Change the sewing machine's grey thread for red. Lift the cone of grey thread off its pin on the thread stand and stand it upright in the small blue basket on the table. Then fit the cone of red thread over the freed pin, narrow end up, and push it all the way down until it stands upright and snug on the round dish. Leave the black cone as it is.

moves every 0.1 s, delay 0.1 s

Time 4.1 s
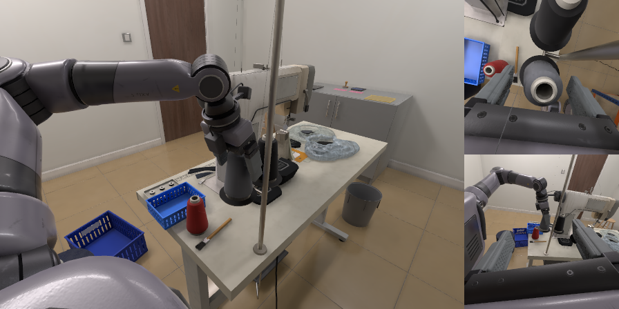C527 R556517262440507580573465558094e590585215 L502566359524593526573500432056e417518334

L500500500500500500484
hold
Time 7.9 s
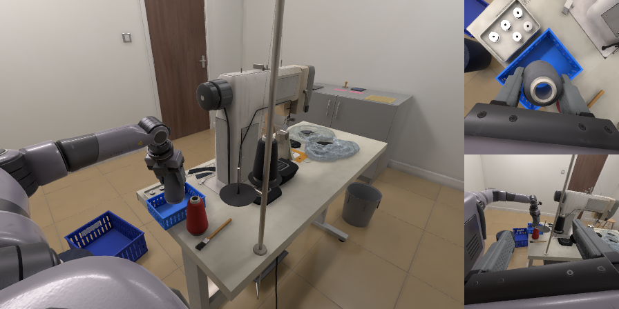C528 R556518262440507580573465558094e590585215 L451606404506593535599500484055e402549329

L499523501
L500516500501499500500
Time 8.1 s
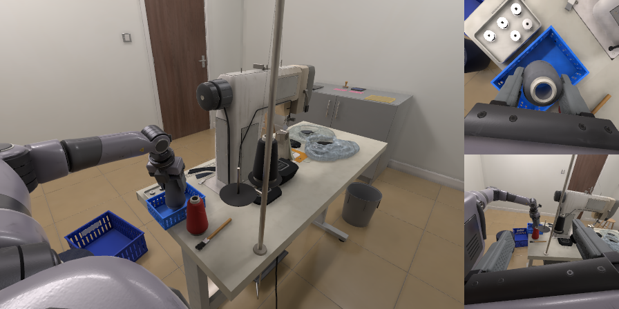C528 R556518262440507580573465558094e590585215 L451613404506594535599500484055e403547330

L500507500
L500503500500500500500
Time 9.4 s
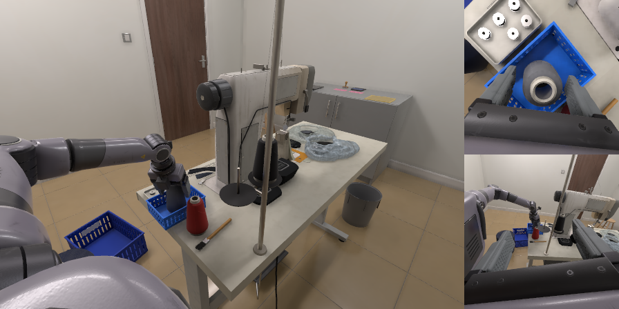C528 R556518262440507580573465558094e590585215 L451615404506593536599500485079e404546330

L501493498
L502484494499501500514
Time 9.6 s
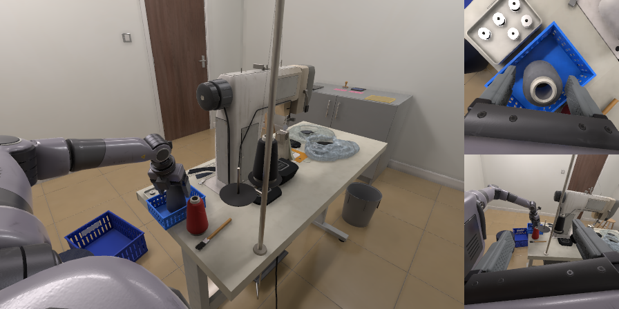C527 R556518262440507580573465558094e590585215 L451615404506593536599500485079e403547330

L507476488
L512469482499502500500
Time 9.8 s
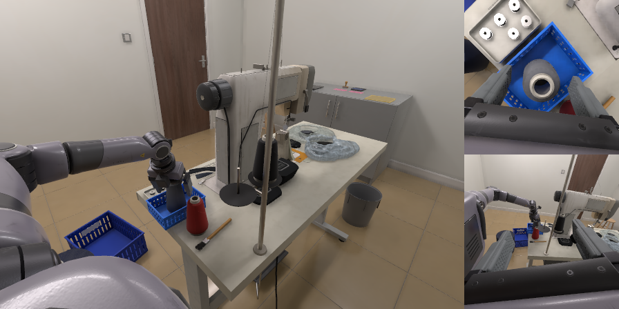C528 R556518262440507580573465558094e590585215 L452611402506593535599500484093e402552328

L519470475500504500500
L525475469500506500500
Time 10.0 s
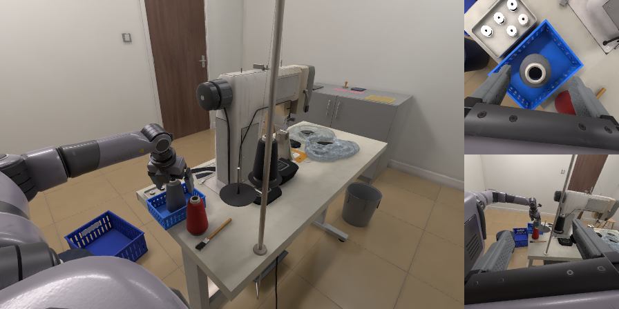C527 R556518262440507580573465558094e590585215 L455603398507593535598500482093e401555326

L528484466500507500500
L527492467500508500500
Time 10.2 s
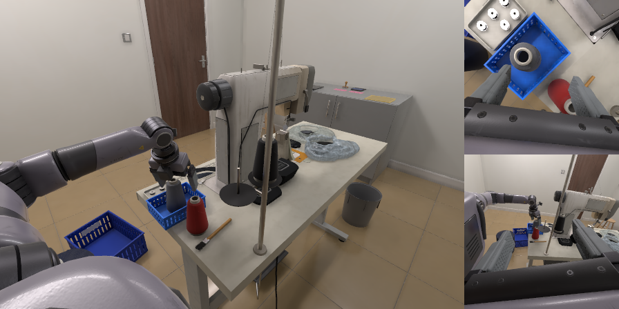C527 R556518262440507580573465558094e590585215 L459599393508593535598500479093e401556326

L522498471500508500500
L517500477499506500500
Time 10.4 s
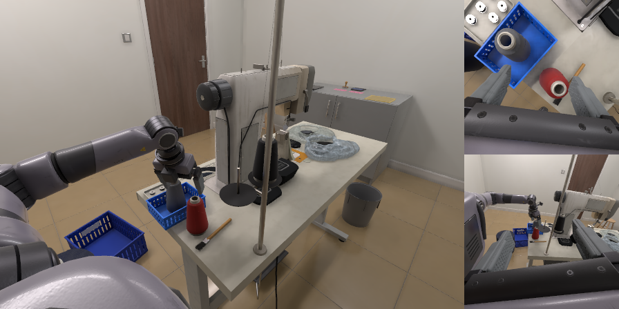C527 R556518262440507580573465558094e590585215 L464597385510593535596500473093e400557326

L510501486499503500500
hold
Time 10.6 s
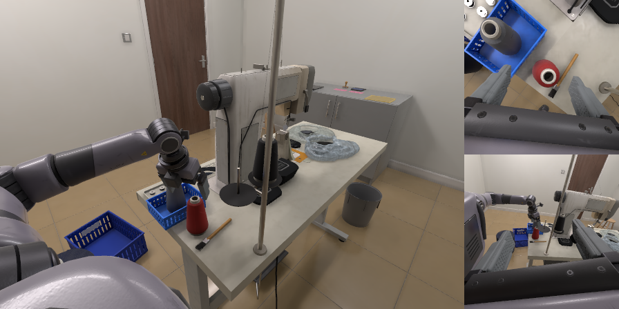C527 R556518262440507580573465558094e590585215 L469597379511593535595500468093e400557326

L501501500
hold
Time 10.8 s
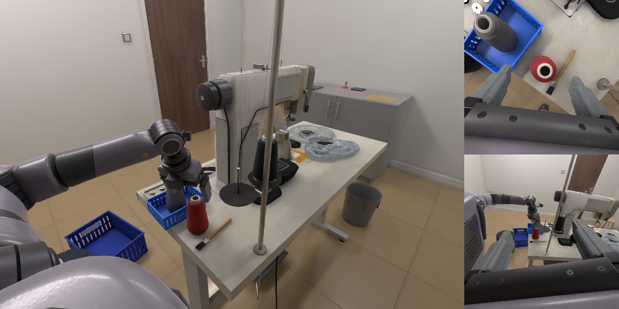C527 R556518262440507580573465558094e590585215 L469597379511593534595500468093e400557326

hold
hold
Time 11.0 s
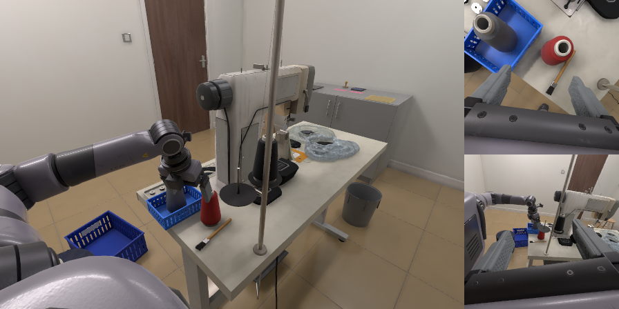C527 R556518262440507580573465558094e590585215 L469598379512593534595500468093e400557326

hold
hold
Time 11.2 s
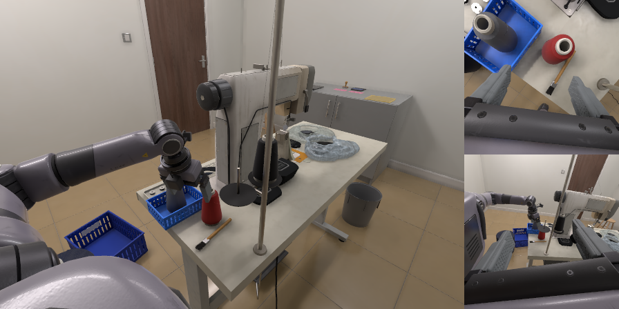C527 R556518262440507580573465558094e590585215 L469598379512593534595500468093e400557326

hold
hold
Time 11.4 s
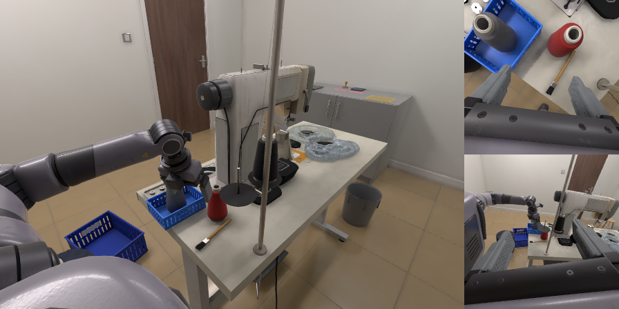C527 R556518262440507580573465558094e590585215 L469598379512593534595500468093e400557326

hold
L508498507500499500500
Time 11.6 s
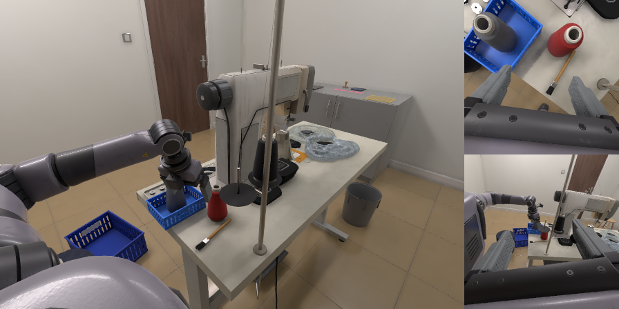C527 R556518262440507580573465558094e590585215 L469598379512593534595500468093e400557326

L516496516501498500500
L522498524502497500500e525434523
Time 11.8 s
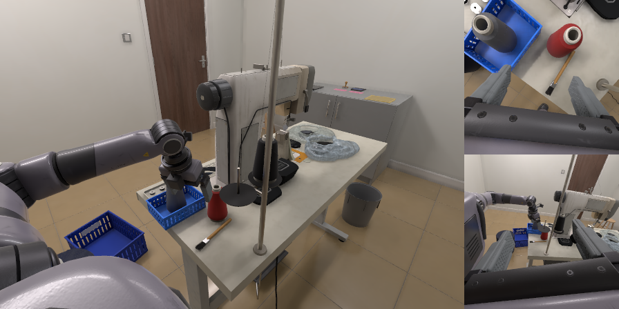C527 R556518262440507580573465558094e590585215 L472597381511593534595500469093e403548329

L526504528501496500500e537433523
L527516527501497500500
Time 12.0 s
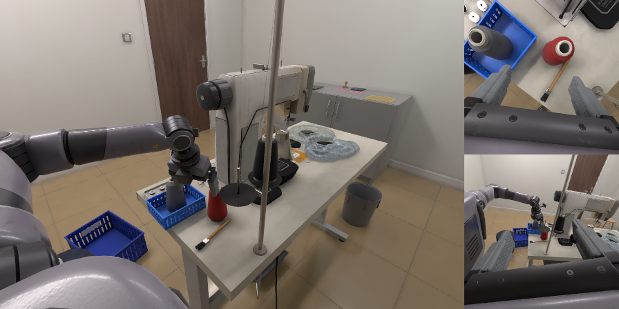C527 R556518262440507580573465558094e590585215 L475597385511593535596500470093e406540332

L523528522501499499500
L515533516501499499500
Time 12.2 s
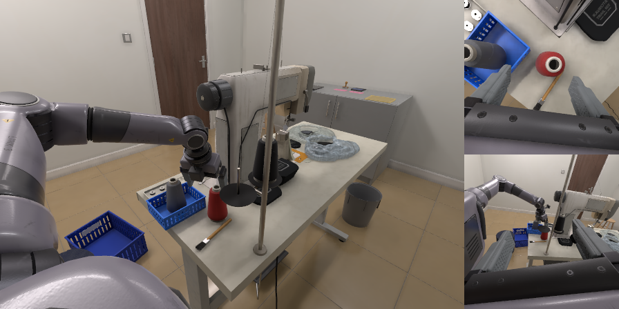C527 R556518262440507580573465558094e589585215 L483602392509593536596501473093e420527339

L508531510
L504525506
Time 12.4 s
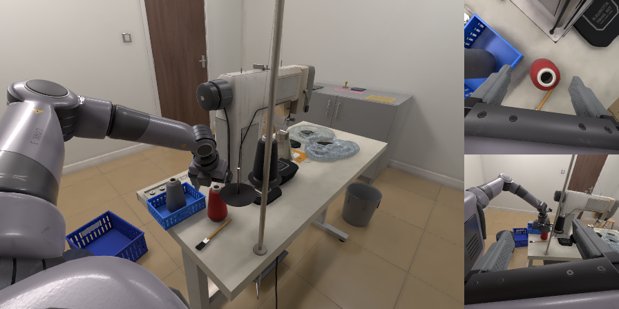C528 R556518262440507580573465558094e590585215 L485609394509593536597501474093e426527341

L501517503500500499460
L501510501500500500460
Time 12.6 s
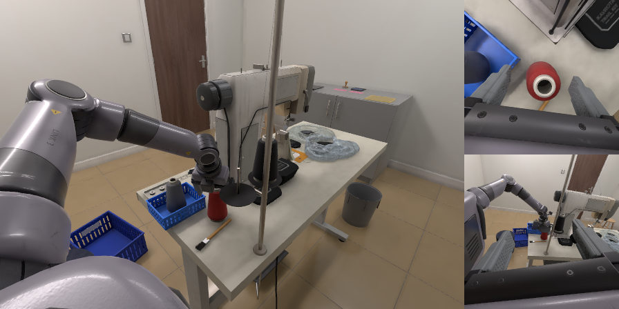C528 R556518262440507580573465558094e590585215 L486614395510593536597500474093e428527342

L500504501500500500460
hold
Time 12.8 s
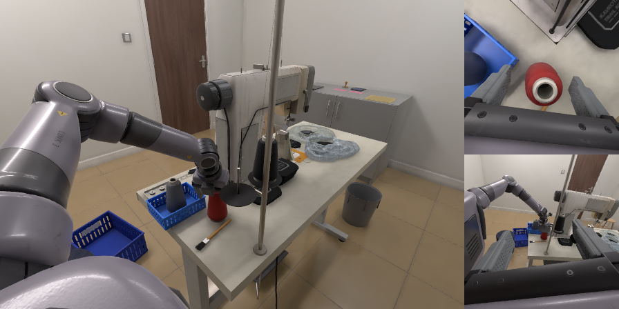C527 R556518262440507580573465558094e590585215 L486616396509593536597500474083e429528342

L499500500500500500472
hold
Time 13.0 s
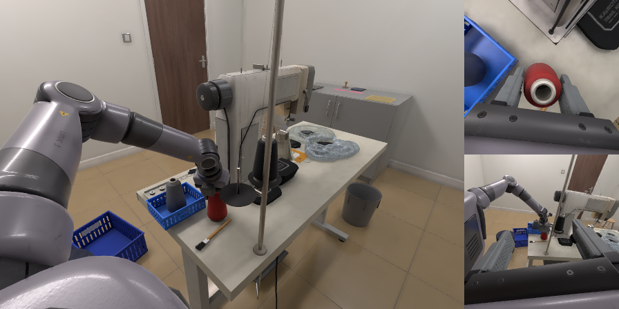C527 R556518262440507580573465558094e590585215 L486616396510593536597500474053e429528342

hold
hold
hold
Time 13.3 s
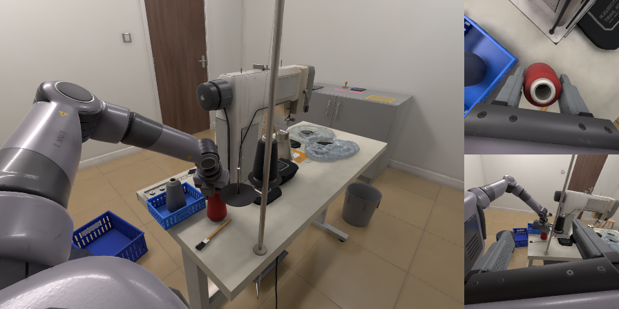C527 R556518262440507580573465558094e590585215 L486616396510593536597500474054e429528342

L500501500
hold
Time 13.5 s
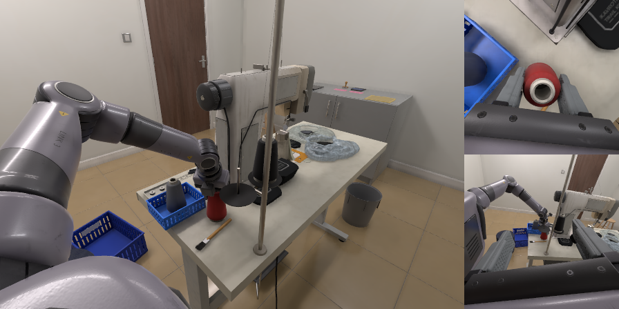C527 R556518262440507580573465558094e590585215 L486616396510593536597500474052e429528342

hold
L501490499500502500490
L502478497500505500500
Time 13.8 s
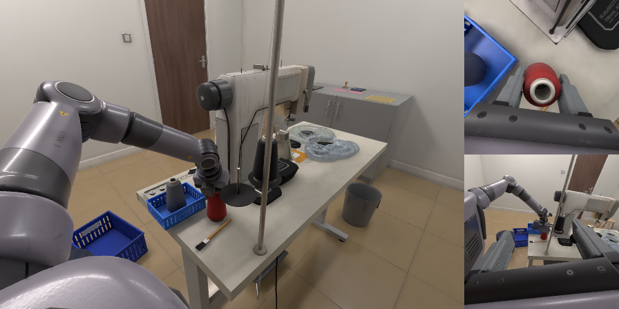C527 R556518262440507580573465558094e590585215 L486616396510593536597500474052e429528342

L504464494500507500500
L505456490500507500500
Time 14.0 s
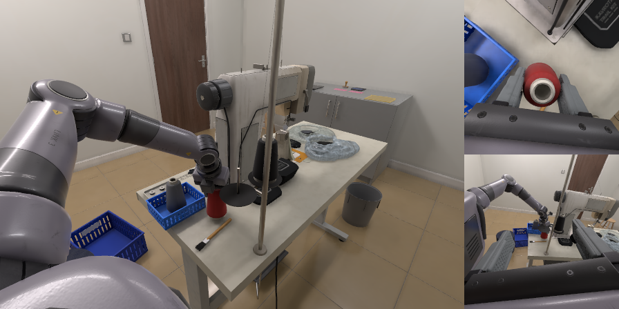C528 R556518262440507580573465558094e590585215 L487610395511593536595500470052e425526340

L507451487500507500500e481496490
L507450485500508500500e484496491
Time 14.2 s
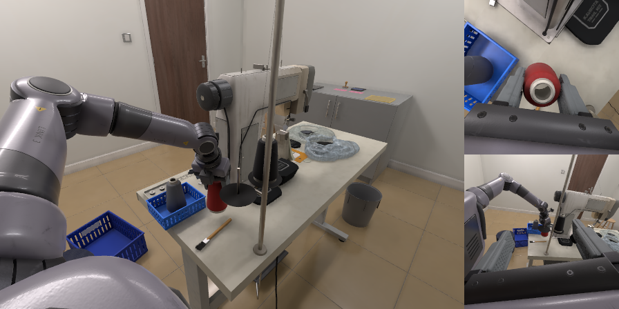C528 R556518262440507580573465558094e590585215 L487602393513593535594500466052e422525339

L507450484499508500500e488493492
L509449484499507500500e493490493
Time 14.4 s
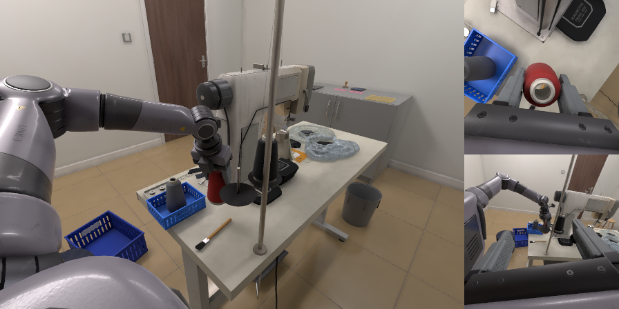C528 R556518262440507580573465558094e590585215 L489588389515593535591500458052e417523336

L509449484500508500500
L509449484500508500500
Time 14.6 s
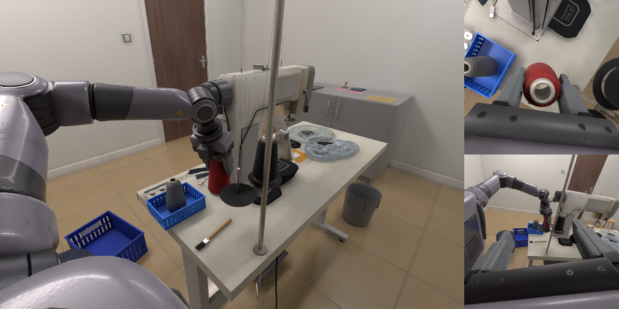C528 R556518262440507580573465558094e590585215 L491577386517593533589500454052e416521335

L509449484500509500500
L510450483500509500500
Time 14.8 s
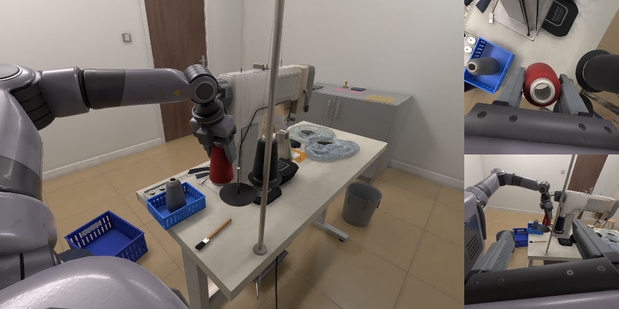C528 R556517262440507580573465558094e590585215 L493566382519593532585500448052e417517333

L512452479500510499500
L514457474500511499500
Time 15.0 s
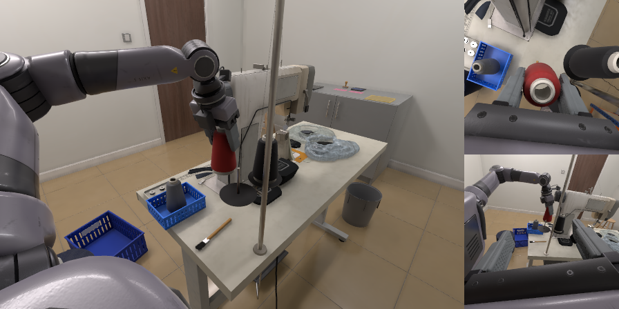C528 R556518262440507580573465558094e590585215 L495555378522593531581500442052e417513332

L515468468500511500500
L515481466499510500500e503491497
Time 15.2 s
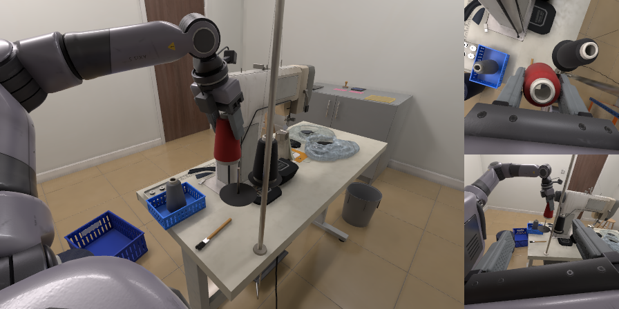C527 R556518262440507580573465558094e590585215 L498547372525592529576500435052e418510330

L513491469499508500500e502496499
L510499477500505500500
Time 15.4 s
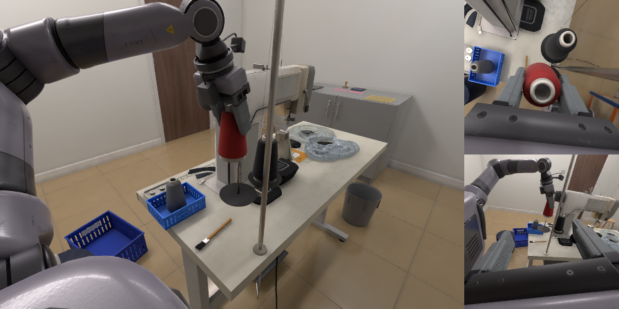C527 R556518262440507580573465558094e590585215 L501544365526593527571500430052e419509330

L505501487500502500500
hold
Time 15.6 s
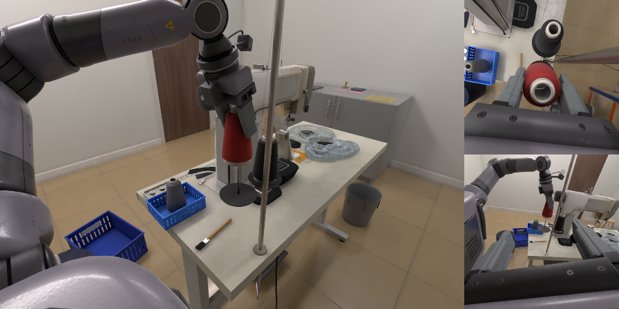C528 R556518262440507580573465558094e590585215 L502544360527593526569500428052e419508330

L500500500
hold
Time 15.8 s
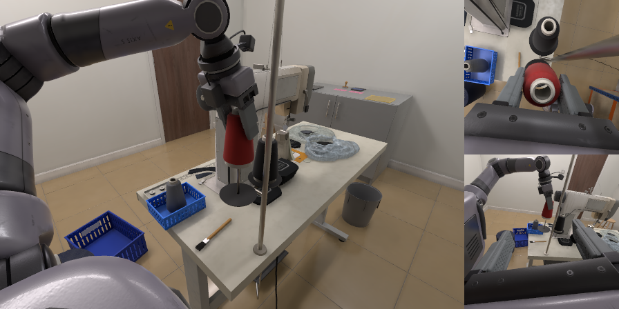C528 R556518262440507580573465558094e590585215 L502544360527593526569500428052e419508330

L500501500
L500509500
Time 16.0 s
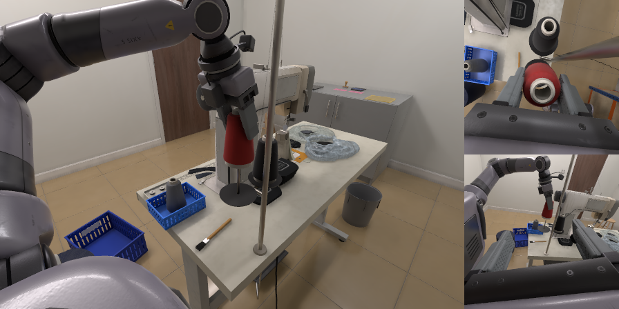C528 R556518262440507580573465558094e590585215 L503544360527593526569500428052e419508330

L500518500
L500526500
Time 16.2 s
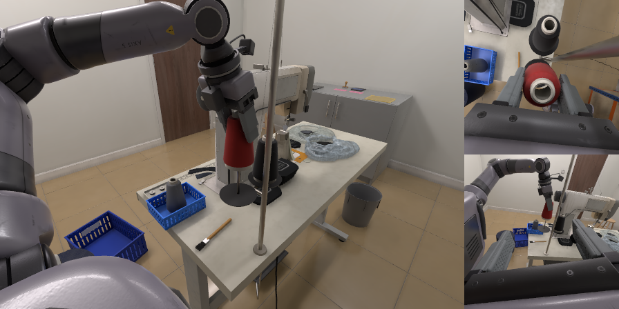C528 R556518262440507580573465558094e590585215 L503548360527593526569500428052e418510331

L500529500
L500528500
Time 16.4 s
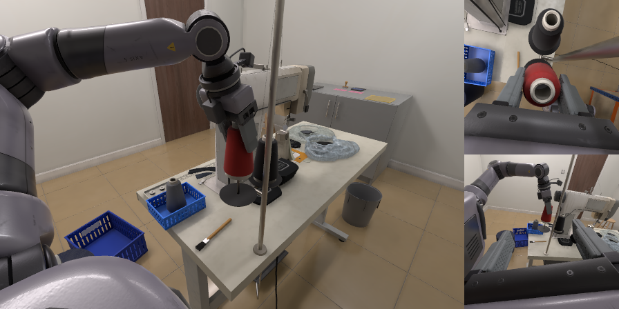C528 R556518262440507580573465558094e590585215 L503553360527593526569500428052e418511331

L500526500
L500521500
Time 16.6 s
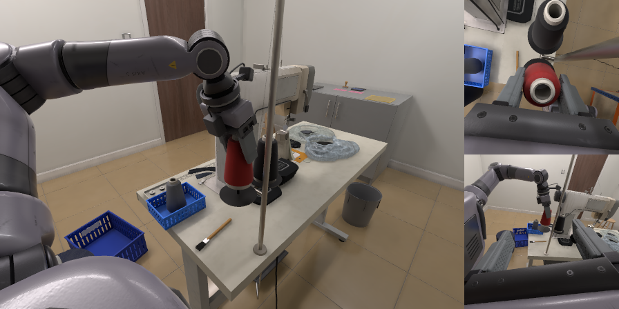C528 R556518262440507580573465558094e590585215 L503560360527593526569500428052e417514332

L500517500
L500513500
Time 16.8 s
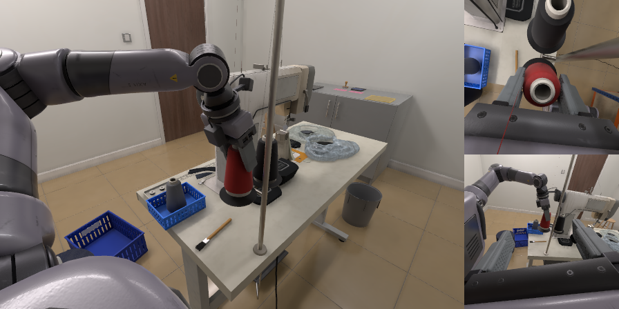C528 R556518262440507580573465558094e590585215 L503564360527593526569500428052e417516333

L499510500
L500505500
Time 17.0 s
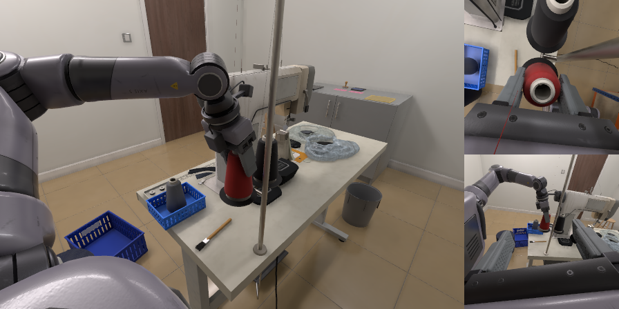C527 R556518262440507580573465558094e590585215 L503565360527593526569500428052e416516333

hold
hold
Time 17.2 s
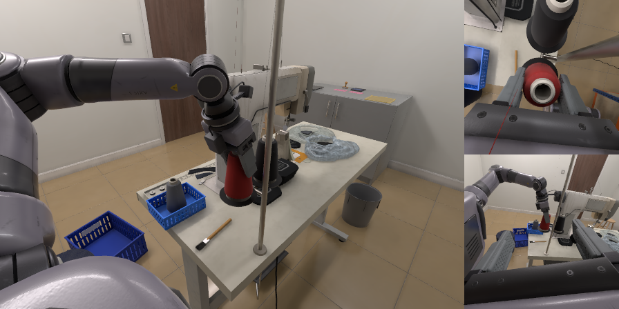C527 R556518262440507580573465558094e590585215 L503566360527592527569500428052e417516333

L500500501500500500500
hold
hold
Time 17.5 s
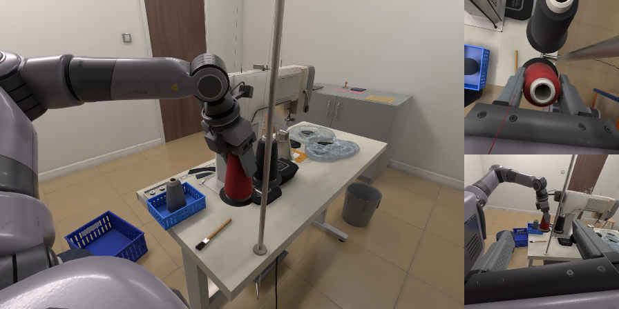C527 R556518262440507580573465558094e590585215 L503565360527592527569500428052e417516333

hold
L500501500500500500528
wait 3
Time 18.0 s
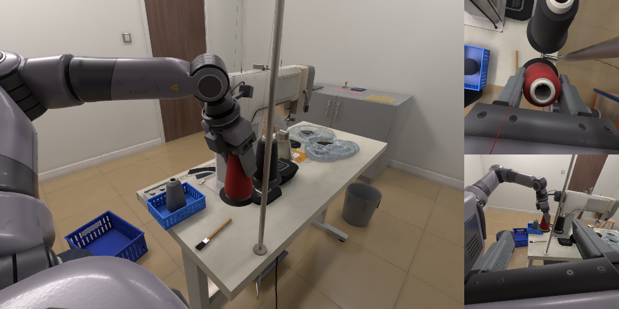C527 R556518262440507580573465558094e590585215 L503565360527592527569501428052e417516333

hold
hold
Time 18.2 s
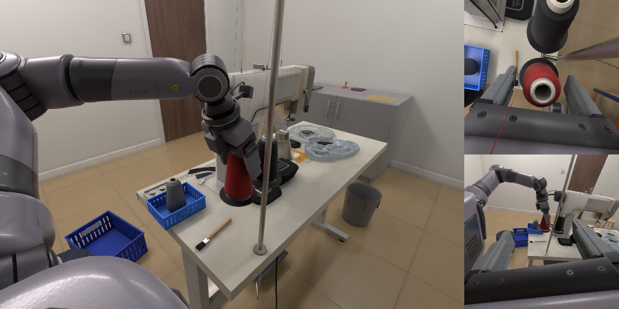C527 R556518262440507580573465558094e590585215 L503566360527592527569500428080e417516333

L500499500
L498494498
L495487495499500500514
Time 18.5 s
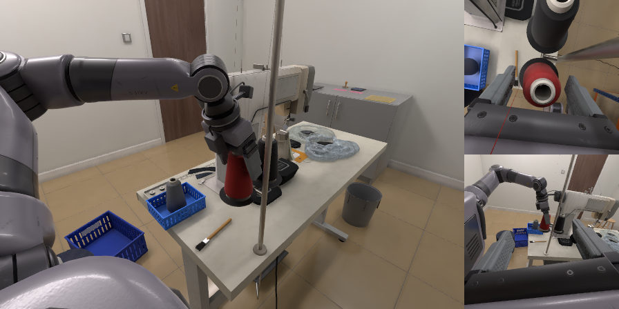C528 R556518262440507580573465558094e590585215 L502565360527593527569501428080e416516333

L490479490
L486472486
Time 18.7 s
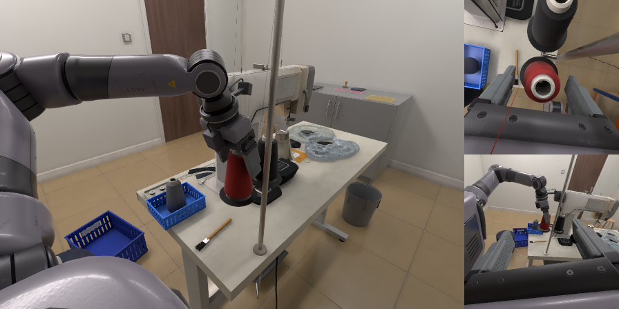C527 R556518262440507580573465558094e590585215 L501562358527593526569500428080e414516332

L481469480
L477470476
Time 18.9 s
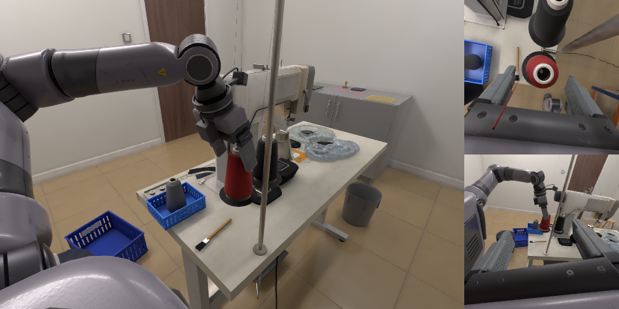C528 R556518262440507580573465558094e590585215 L498555355527593526569500428093e411517330

L476474475
L477479477
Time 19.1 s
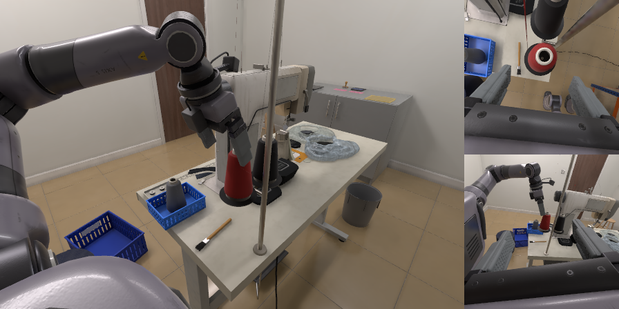C527 R556518262440507580573465558094e590585215 L492549350527592527569500428094e408520328

L481485481
L485490485
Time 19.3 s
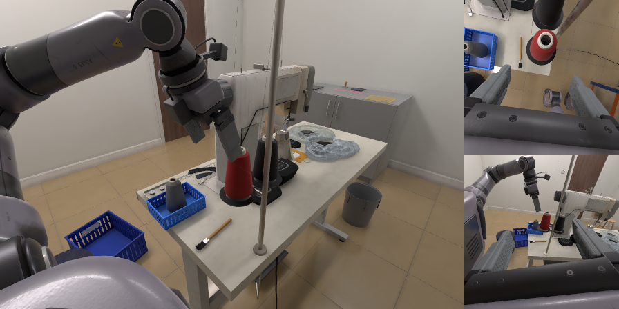C527 R556518262440507580573465558094e590585215 L487545345527592527569500428094e405522328

L491495491499500500500
hold
